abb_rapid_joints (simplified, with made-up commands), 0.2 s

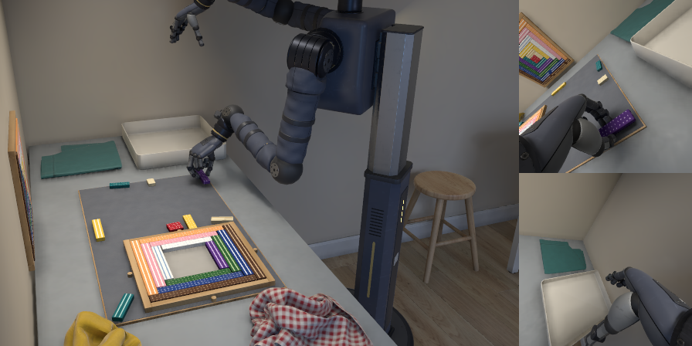R joints 95 12 -71 80 -123 95 -119, 622 4 430, 0 0 -100, 100 0 0, 96, tips 15 -12 123, 21 106 124, 4 106 125, -13 107 122, -28 104 102. L joints 6 4 -27 105 -30 -97 71, 465 169 36, 0 1 -100, -64 -76 -1, 21, tips 15 -28 124, 23 -64 125, 6 -64 125, -10 -40 63, -21 -39 57. Torso joints 782. Base. Camera -517 1609 804, 43 -81 -40, -88 -47 1
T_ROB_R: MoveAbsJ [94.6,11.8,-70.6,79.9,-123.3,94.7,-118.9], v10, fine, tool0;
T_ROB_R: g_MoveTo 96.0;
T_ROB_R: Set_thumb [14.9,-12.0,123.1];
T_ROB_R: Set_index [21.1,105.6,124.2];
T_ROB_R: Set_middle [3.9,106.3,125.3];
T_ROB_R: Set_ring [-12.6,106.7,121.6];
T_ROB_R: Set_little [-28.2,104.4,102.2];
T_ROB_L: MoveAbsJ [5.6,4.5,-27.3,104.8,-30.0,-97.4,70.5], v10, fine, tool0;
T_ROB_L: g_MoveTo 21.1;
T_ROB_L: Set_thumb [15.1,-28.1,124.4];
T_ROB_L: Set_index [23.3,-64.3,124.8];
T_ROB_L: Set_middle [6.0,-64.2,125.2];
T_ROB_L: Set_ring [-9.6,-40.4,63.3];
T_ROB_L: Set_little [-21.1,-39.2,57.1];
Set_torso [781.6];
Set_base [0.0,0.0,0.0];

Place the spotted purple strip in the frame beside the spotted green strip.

T_ROB_R: MoveAbsJ [94.6,11.8,-70.6,79.9,-123.3,94.8,-118.8], v10, fine, tool0;
T_ROB_L: MoveAbsJ [4.5,5.2,-26.0,108.7,-31.8,-101.6,71.1], v150, fine, tool0;
T_ROB_L: g_MoveTo 6.1;
T_ROB_L: Set_thumb [15.1,-31.4,123.5];
T_ROB_L: Set_index [23.2,-62.9,124.4];
T_ROB_L: Set_middle [5.9,-62.6,125.1];
T_ROB_L: Set_ring [-9.6,-40.4,63.2];
T_ROB_L: Set_little [-21.0,-39.2,57.1];
Set_base [0.0,0.1,0.0];
